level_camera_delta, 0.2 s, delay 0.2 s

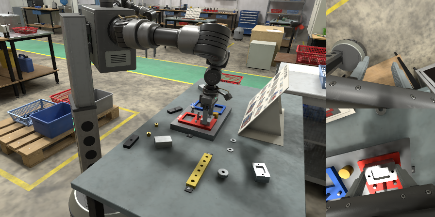R 222 509 960, 0 100 0, -47 0 -88, 69. L -84 421 1784, 0 100 0, 92 0 39, 55. Base. Camera 1422, 1 44 90, 100 -3 0

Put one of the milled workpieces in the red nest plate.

R500506500500500500490 L500500500 B500500500
